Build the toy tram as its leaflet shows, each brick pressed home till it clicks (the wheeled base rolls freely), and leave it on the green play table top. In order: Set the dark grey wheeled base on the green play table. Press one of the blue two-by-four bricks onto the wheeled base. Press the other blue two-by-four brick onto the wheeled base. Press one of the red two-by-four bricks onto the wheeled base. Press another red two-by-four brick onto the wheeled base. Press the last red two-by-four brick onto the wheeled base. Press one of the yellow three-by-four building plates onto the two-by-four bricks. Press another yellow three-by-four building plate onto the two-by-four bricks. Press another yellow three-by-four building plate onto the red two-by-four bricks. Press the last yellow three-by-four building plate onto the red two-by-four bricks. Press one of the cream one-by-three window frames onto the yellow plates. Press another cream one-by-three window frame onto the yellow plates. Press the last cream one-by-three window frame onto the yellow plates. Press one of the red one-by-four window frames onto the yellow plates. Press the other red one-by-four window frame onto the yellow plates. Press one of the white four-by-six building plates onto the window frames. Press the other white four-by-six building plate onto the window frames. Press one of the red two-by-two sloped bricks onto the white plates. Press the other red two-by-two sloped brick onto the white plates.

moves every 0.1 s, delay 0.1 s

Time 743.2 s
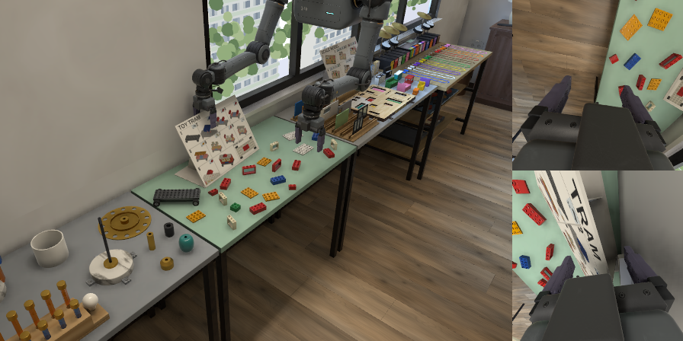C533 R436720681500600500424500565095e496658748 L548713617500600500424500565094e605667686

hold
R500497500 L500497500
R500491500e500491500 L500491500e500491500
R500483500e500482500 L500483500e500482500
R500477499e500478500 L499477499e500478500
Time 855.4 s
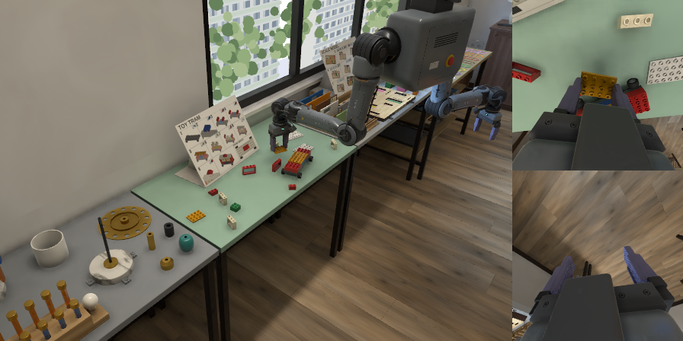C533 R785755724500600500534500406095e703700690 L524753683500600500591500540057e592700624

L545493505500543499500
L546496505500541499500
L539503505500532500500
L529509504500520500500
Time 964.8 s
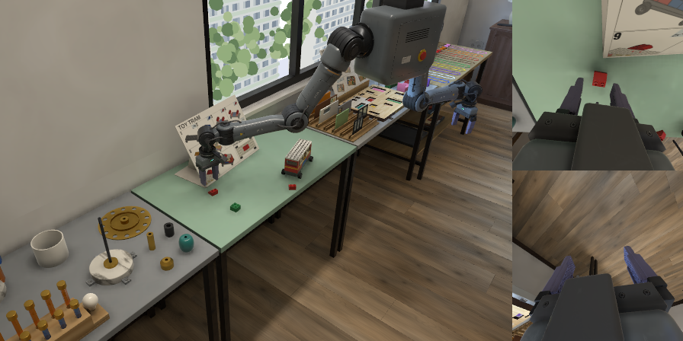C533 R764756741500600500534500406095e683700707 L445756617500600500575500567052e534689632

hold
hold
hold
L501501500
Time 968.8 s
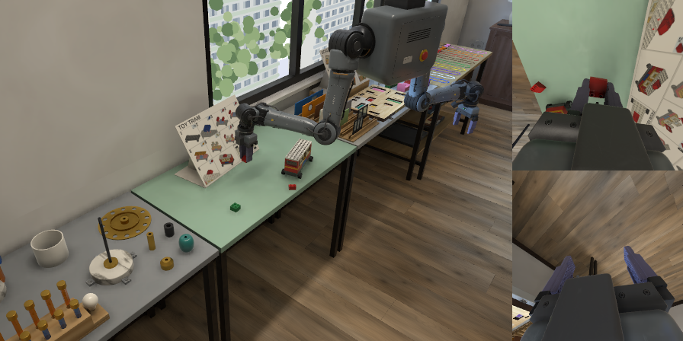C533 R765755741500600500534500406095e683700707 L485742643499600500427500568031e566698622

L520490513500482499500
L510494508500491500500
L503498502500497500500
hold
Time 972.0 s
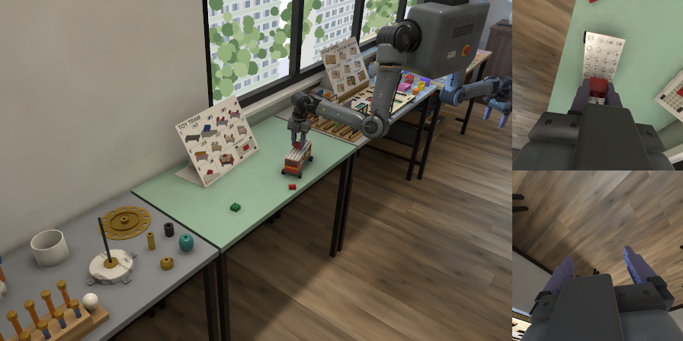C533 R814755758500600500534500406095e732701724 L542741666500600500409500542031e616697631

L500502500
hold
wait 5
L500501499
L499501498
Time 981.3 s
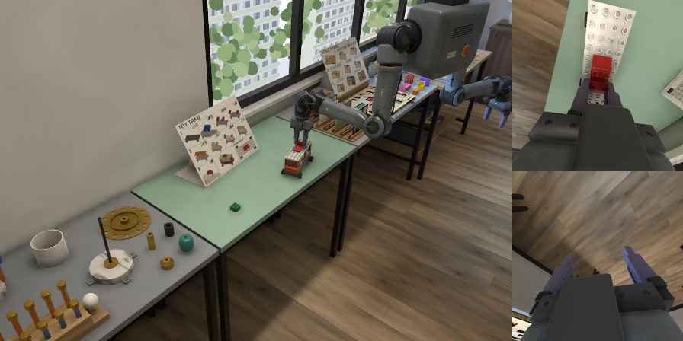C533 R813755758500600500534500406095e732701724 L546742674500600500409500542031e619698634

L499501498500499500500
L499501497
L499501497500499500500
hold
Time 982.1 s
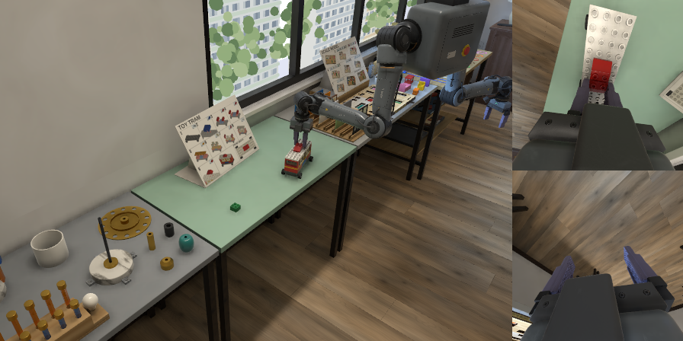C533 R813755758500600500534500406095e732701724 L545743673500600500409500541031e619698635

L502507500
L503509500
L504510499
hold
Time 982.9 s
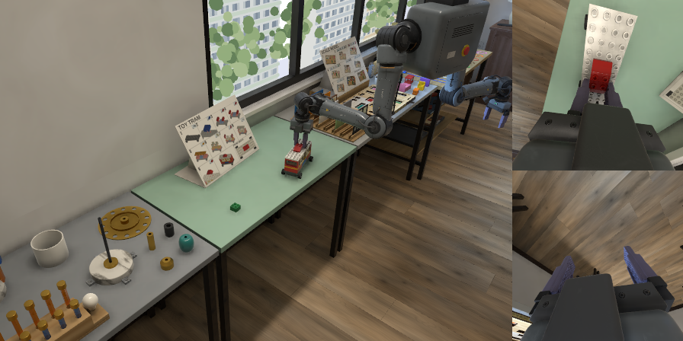C533 R813756758500600500534500406095e732701724 L545744673499600500409499541031e620698635

L502505500
L501501500500500499510
L500500500
hold
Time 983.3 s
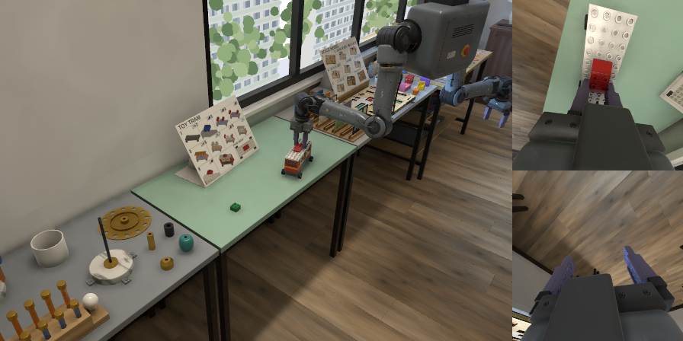C533 R813755758500600500534500406095e732701724 L545744673499600500409500541031e620698635

hold
hold
hold
L500498501
L500488502
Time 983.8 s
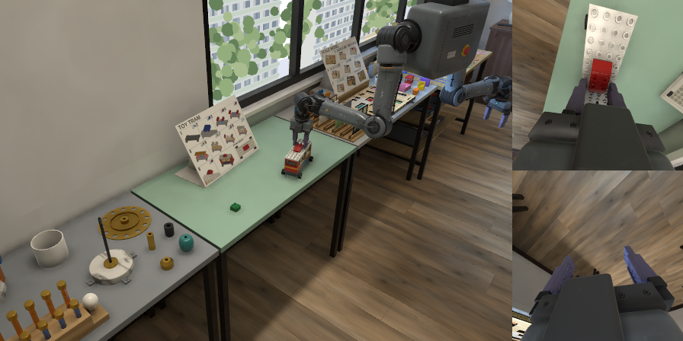C533 R813755758500600500534500406095e732701724 L545744673500600500409500541041e620698636

L501477506500500500540
L504471522500500500540
L509471540500500500540
L511475548500500500540e488502515
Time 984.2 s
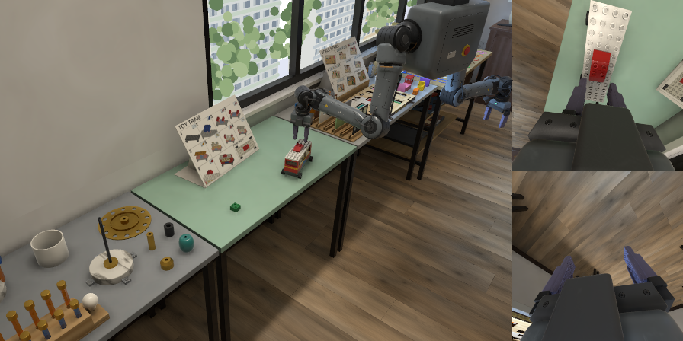C533 R813755758500600500534500406095e732701724 L546735677500600500409500541041e614696631

L511480547500500500538e511510535
L510486539501500500500e521512541
L506491526e521509536
L503494517e527507542
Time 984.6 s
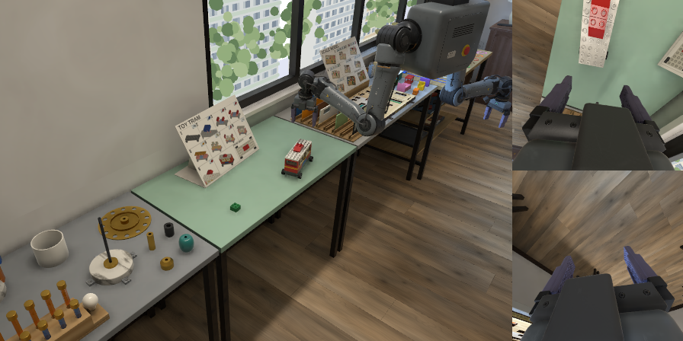C533 R814755758500600500534500406095e732701724 L551726697500600500409500541094e614699642

L503496511e527504541
L503499507e515501523
hold
hold
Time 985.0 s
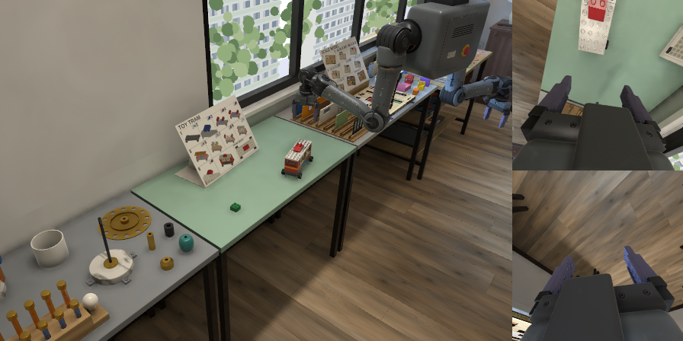C533 R814755759500600500534500406095e732701724 L552724703500600500409500540094e624701657

hold
hold
hold
hold
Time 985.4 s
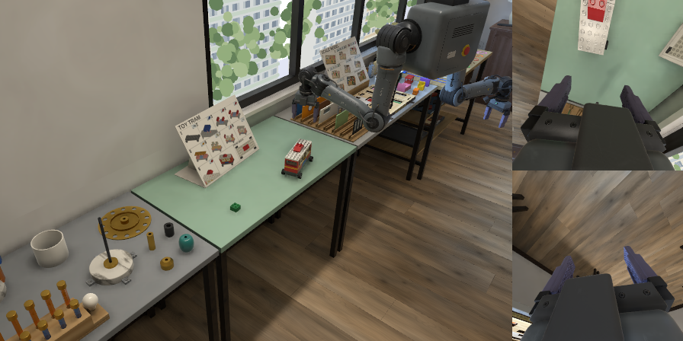C533 R814755758500600500534500406095e732701724 L552724703500600500409500541094e624701657

hold
hold
hold
hold
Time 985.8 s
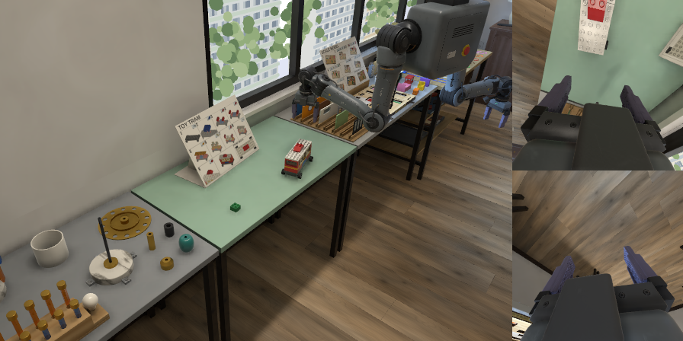C533 R813755758500600500534500406095e732701724 L552724703500600500409500541094e624701657

hold
hold
hold
hold
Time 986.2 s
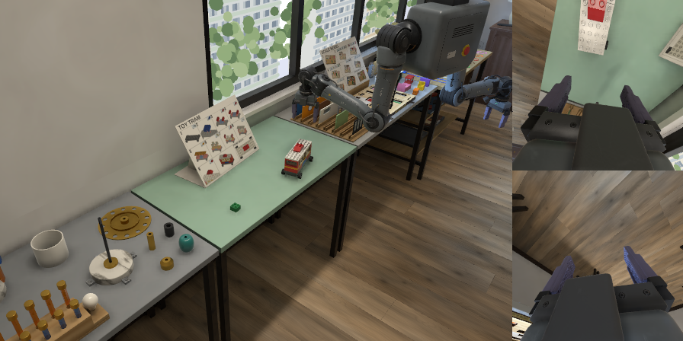C533 R813755758500600500534500406095e732701724 L552724703500600500409500541094e624701657

done
